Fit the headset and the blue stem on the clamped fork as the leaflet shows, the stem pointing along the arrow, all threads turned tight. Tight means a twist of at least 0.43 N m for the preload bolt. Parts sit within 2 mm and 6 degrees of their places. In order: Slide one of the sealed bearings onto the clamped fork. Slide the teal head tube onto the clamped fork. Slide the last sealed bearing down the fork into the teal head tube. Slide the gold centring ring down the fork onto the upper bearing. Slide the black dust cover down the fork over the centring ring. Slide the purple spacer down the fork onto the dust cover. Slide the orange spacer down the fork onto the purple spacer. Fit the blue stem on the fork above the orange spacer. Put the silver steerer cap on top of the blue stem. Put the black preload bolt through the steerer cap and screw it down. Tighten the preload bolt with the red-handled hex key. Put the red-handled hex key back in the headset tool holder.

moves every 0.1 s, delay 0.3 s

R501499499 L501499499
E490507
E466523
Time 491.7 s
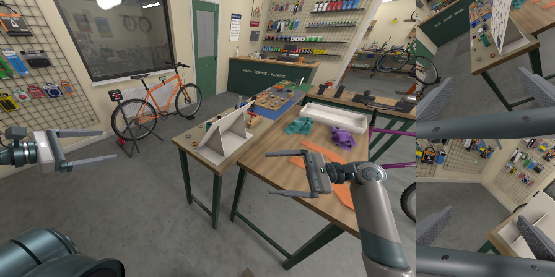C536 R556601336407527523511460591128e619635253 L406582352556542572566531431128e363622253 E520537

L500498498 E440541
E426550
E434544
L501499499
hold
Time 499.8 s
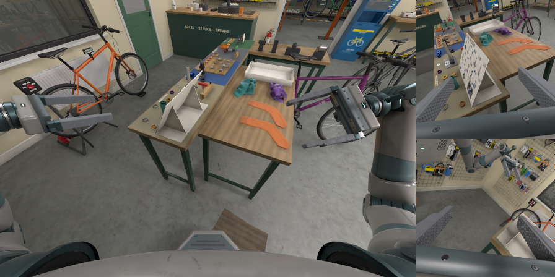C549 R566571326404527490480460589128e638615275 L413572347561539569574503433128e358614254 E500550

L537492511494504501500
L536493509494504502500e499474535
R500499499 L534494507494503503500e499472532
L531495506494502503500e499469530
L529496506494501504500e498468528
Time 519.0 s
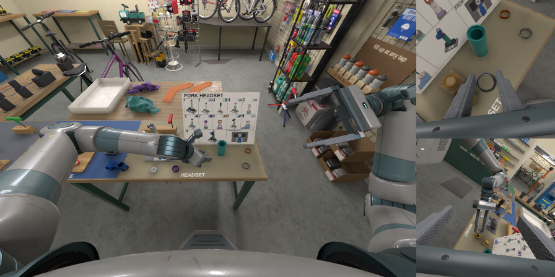C549 R566571325404527490480460589128e638615274 L497641343541582540570500429039e387585320 E500550

L445463523500487500500e463468476
L444464524501487500500e466470474
L443466524501488500500e467472471
L443469524500488500500e469476470
L441472524500488500500e470478468
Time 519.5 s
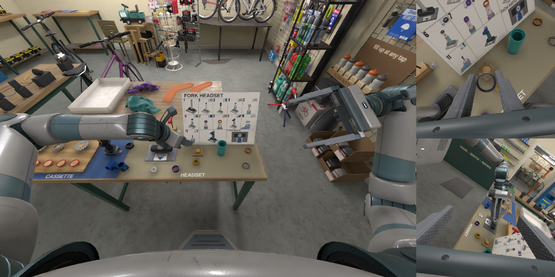C549 R566571325404527490480460589128e638615274 L474624353533582547582500443039e369570311 E500550

L441477524500488500500
L440484525500488501500
L446492522500490501500
L457500517501493501500
L472504511
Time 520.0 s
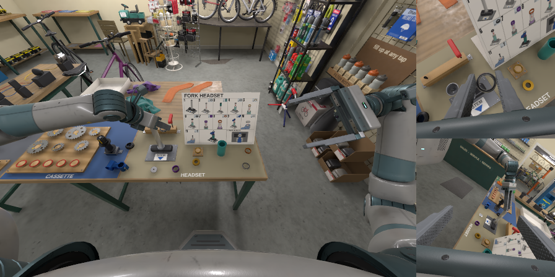C549 R566571326404527490480460589128e638615274 L448612364524582552591500459039e355559297 E500550

L486504505
L495501501
L499499499500500500500
hold
hold
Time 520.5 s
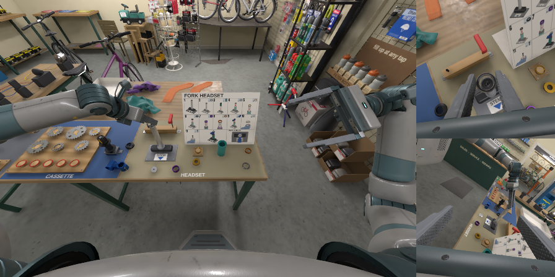C549 R566571326404527490480460589128e638615274 L434612371519582554594501467039e349558289 E500550

L500500499
L501502499
L501504498
L501505498
L500506498
L500506499
L500505499
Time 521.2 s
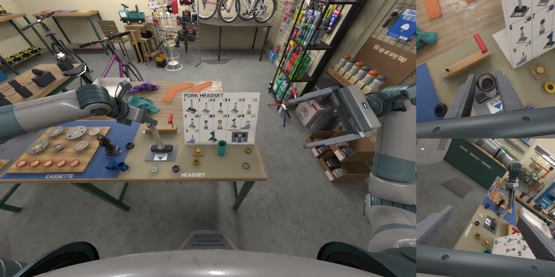C549 R566571326404527490480460589128e638615274 L434613371519582554594500467039e349558288 E500550

L500505499
L500506499
hold
hold
L500517499e500503501
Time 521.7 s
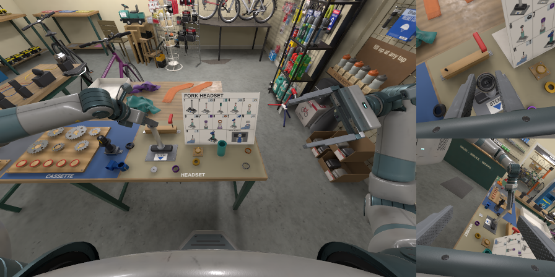C549 R566571326404527491480460589128e638615275 L434614371519582555594501467039e349559288 E500550

L500529499499500499500
L499541498
L499547498
L499551498
L499552498
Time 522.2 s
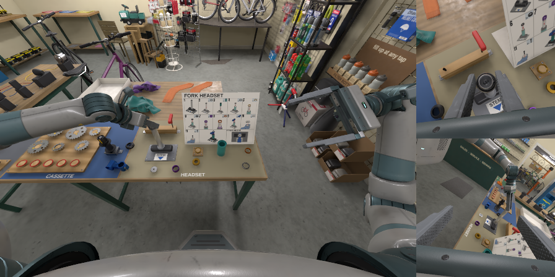C549 R566571326404527490480460589128e638615275 L434619371520581555594500466039e349560289 E500550

L499552498
L499552498e507520504
L499551498
L499550498
L499544498
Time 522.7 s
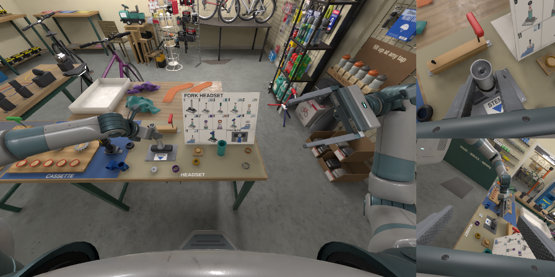C549 R566571326404527491480460589128e638615275 L434637371520581555594500466039e350569288 E500550

L499536498
L499527498
L499520498
L499515498
hold
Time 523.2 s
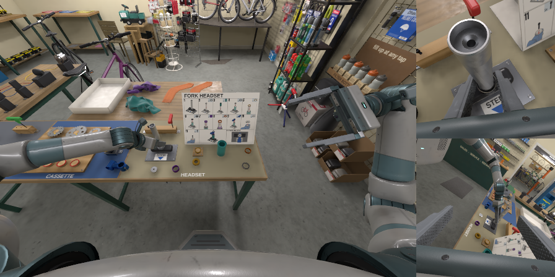C549 R566571326404527491480460589128e638615275 L434653371520581555594500466039e352577288 E500550

hold
hold
L499500500500500500500
hold
hold
hold
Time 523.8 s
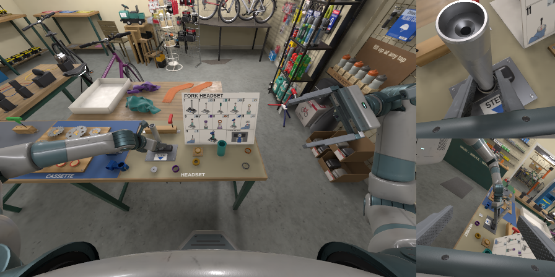C549 R566571326404527491480460589128e638615275 L434656371520581555594500466039e353578288 E500550

L500499499
hold
hold
hold
L500499499500500500515
hold
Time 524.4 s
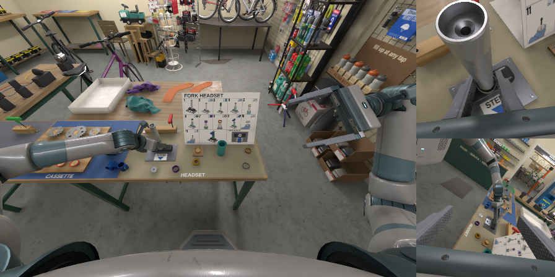C549 R566571326404527490480460589128e638615274 L434656371520581555594500466039e353578287 E500550

hold
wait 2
L497501490499500500500
L492504476498500500500
L495501463499502500500
L506494455499504500500
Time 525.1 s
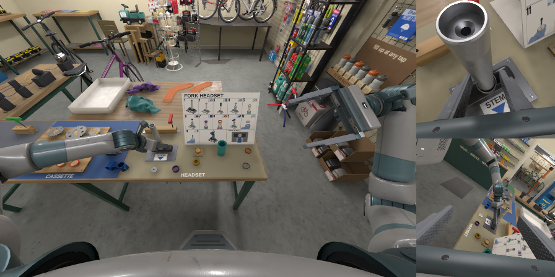C549 R566571326404527490480460589128e638615274 L434656371520581555594500466054e353578288 E500550

L525485458500506500500e497498496
L544480467500508500519
L558477479500508500500
L565477487499508500500e531511544
L567477494499508500500e538511550
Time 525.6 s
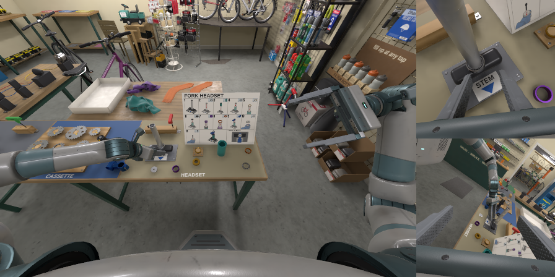C549 R566571326404527490480460589128e638615275 L436655357522582553593499463054e349578281 E500550

L567478497500508500500e543509552
L567479500500508500500e547507552
L567480501500508500500e551506550
L567482504500508500500e554503548
L568485506500508500500e557502545
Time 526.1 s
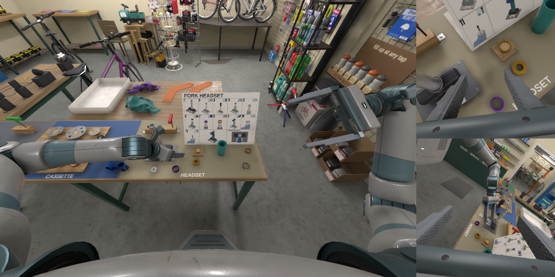C549 R566571326404527490480460589128e638615274 L463645351528582550588500452073e362582299 E500550

L568489510500508500500e558501541
L567494513500508500500e559501536
L564501517500508500500e556503529
L560508521500508499500e552506522
L549512522501506499500e543506516
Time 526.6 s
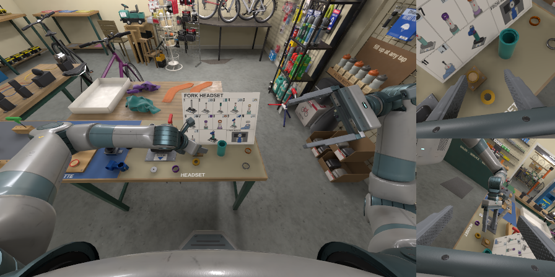C549 R566571326404527490480460589128e638615274 L493638354533582546581500442073e386583320 E500550

L535514521501504499500e532506510
L520511515e519505505
Le509505501
hold
L499500499
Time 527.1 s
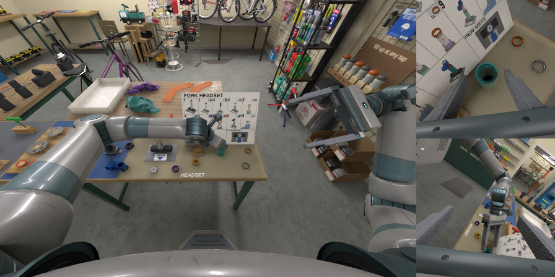C549 R566571325404527490480460589128e637615274 L517641363538582542575500434073e407585330 E500550

hold
hold
hold
L499499499
hold
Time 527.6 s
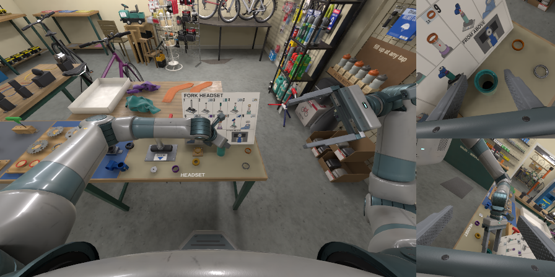C549 R566571325404527490480460589128e638615274 L520643365538582542574500433073e409586330 E500550

L498499499
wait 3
L500505499501501500500
L500510499
L499514499
L499513500
